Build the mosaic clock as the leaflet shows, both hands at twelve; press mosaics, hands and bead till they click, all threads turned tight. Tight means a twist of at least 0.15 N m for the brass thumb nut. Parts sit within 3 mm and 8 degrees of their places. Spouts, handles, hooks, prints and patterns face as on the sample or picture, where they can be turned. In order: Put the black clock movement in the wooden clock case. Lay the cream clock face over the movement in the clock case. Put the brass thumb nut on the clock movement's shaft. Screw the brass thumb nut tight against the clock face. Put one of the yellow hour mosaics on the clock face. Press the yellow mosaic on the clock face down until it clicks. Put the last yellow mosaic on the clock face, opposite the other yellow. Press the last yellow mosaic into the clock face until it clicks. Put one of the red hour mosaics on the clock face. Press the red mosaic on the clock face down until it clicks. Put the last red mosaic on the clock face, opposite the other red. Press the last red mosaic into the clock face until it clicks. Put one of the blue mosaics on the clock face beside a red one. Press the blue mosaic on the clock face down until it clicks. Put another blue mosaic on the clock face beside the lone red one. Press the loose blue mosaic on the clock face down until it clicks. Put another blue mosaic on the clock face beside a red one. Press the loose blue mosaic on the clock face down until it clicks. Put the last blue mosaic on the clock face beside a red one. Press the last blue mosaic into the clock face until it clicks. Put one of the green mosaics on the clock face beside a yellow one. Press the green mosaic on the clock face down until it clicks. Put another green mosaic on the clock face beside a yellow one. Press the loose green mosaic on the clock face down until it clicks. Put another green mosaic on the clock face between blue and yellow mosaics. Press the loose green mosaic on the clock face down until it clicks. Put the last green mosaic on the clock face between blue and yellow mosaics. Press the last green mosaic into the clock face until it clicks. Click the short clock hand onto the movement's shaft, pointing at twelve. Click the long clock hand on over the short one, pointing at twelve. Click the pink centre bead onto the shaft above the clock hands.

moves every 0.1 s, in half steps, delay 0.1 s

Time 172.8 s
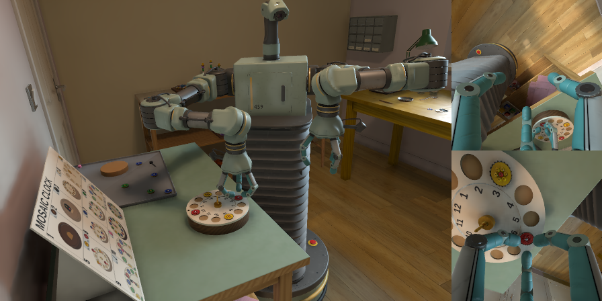C522 R508625468500600500591500541025t500480633i517510632m482510633e446563502 L573601468500600500524500403079t500548647i542476647m459476646e643541477

R465494520
R440494531t500501499
R406494548t500503498i497498498m503498498
R380496560t500500499i500500501m500499500
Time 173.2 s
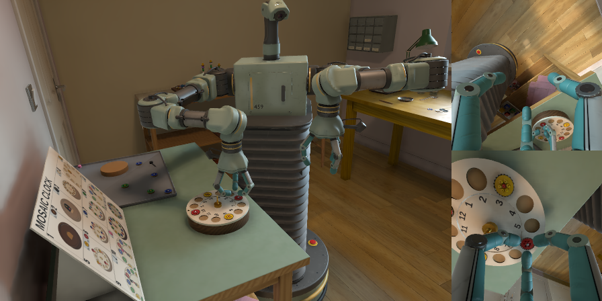C522 R504624470500600500591500541025t500480633i517510632m482510633e442563504 L574601468500600500524500403079t500548647i542476647m459476646e643541477

R359496570t500502499i498499499m503498499
R349498576t500499501i501500501m500500501
R344498580
R344500580
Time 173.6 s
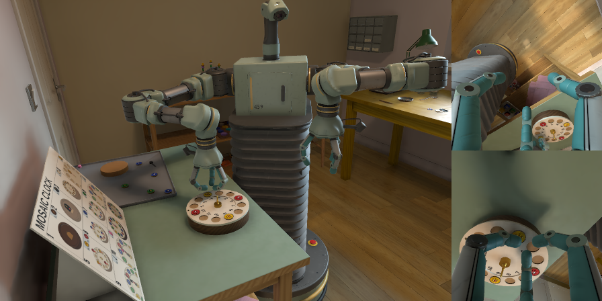C522 R483624480500600500591500541021t500482632i516509632m484509632e425562520 L573601468500600500524500403079t500548647i542476647m459476646e643541477

R350502578
R359508573
R384520562e454492612
R410532546e470500584
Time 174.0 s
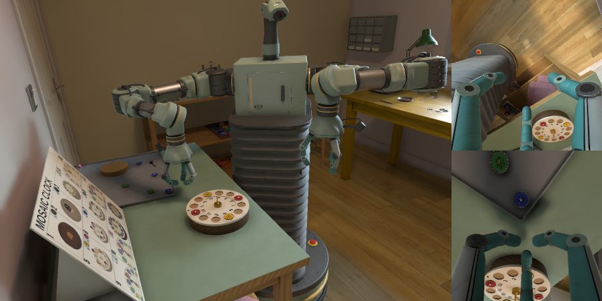C522 R458624492500600500591500541022t500481632i516509632m484509632e410561544 L573601468500600500524500403079t500548647i542476647m459476646e643541477

R447532528
R475526514
hold
hold
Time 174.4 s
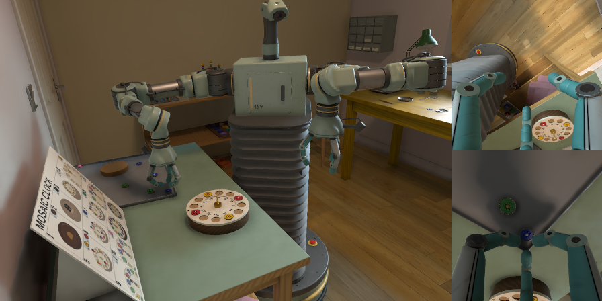C522 R446630498500600500591500541022t500481632i516509632m484509633e406561555 L573601468500600500524500403079t500548647i542476647m459476646e643541477

hold
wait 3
R503498500
R504498499
hold
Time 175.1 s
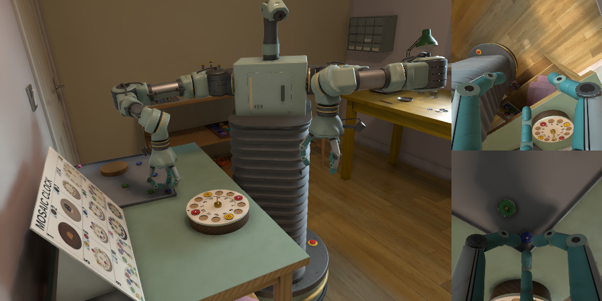C522 R446631498500600500591500541022t500481632i516509632m484509633e406561555 L573601468500600500524500403079t500548647i542476647m459476646e643541477

hold
hold
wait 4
R503502503t500505500i496498500m504498500
R503508503
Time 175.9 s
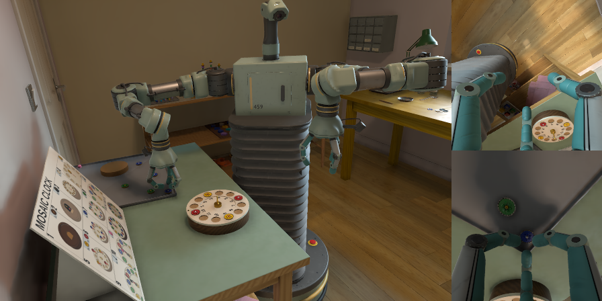C522 R447631498500600500591500541022t500481632i516509632m484509633e406561555 L573601468500600500524500403079t500548647i542476647m459476646e643541477

R503512503t500505500i496498500m504498500
R501514504t500502499i497498498m503498498
R501510504t500506496i491495494m509495494
Rt500501499i497499498m503499498
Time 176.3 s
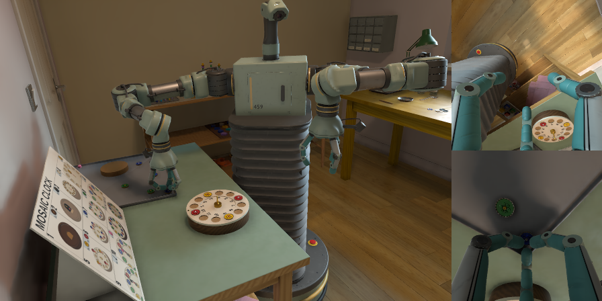C522 R447633498500600500591500541011t500487632i512506632m488507632e406562555 L573601468500600500524500403079t500548647i542476647m459476646e643541477

R501502502t500504498i494497497m506497497
R501504502t500498503i504502504m496502504
R501506502t500498502
R501508502t500497502
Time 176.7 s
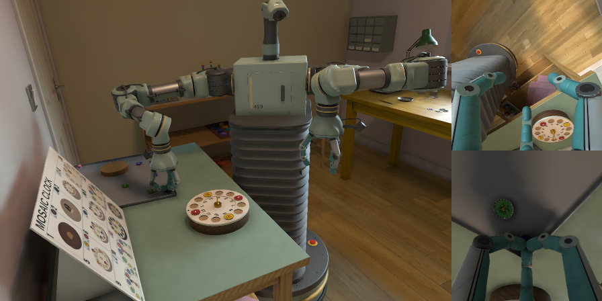C522 R447634498500600500591500541005t500489631i509505631m491505631e406563555 L573601468500600500524500403079t500548647i542476647m459476646e643541477

R500506503
R498502507
R494500511
R491500514
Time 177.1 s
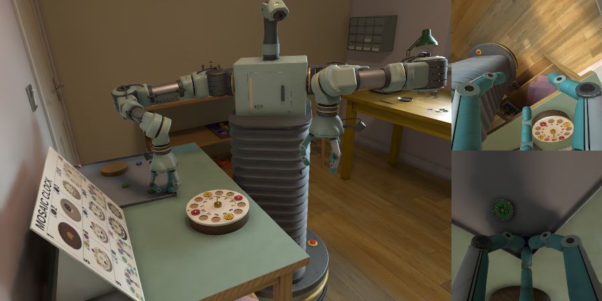C522 R447635499500600500591500541010t500487632i511506632m489506632e406563555 L573601468500600500524500403079t500548647i542476647m459476646e643541477

R488500516
R489500518
R490500516i501501501
R493500514
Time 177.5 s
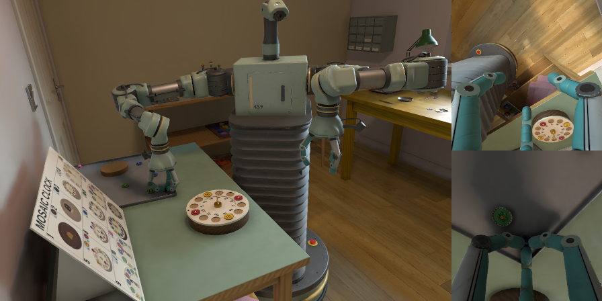C522 R445635501500600500591500541010t500487632i511506632m489506632e406563558 L573601468500600500524500403079t500548647i542476647m459476646e643541477

R495498510t500499501
R497496505m499501501
R498494504
R500492503t500495501i505503501m495503501
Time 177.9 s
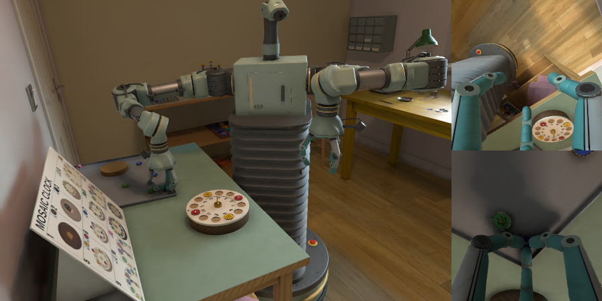C522 R444635502500600500591500541010t500487633i511507633m489506633e405563559 L573601468500600500524500403079t500548647i542476647m459476646e643541477

R503490500t500486501i511507500m489507500
R504490499t500488500i510506499
R507490496t500493499m493504499
R508490493
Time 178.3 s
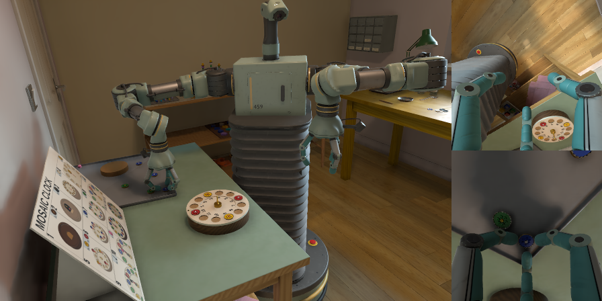C522 R444634502500600500591500541033t500475633i521512633m479512633e405562559 L573601468500600500524500403079t500548647i542476647m459476646e643541477

R508490493m499500500
R506490495
hold
hold
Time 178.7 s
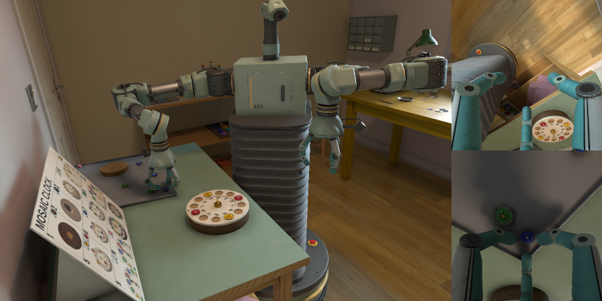C522 R445633501500600500591500541036t500474633i522513632m478513633e405562558 L573601468500600500524500403079t500548647i542476647m459476646e643541477

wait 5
R501500504
R498506507
R497514508
R495520510
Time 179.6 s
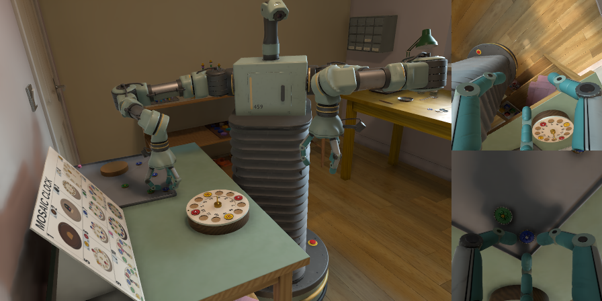C522 R445633501500600500591500541036t500474633i522513632m478513633e405562558 L573601468500600500524500403079t500548647i542476647m459476646e643541477

R497520505
R498516504
hold
hold
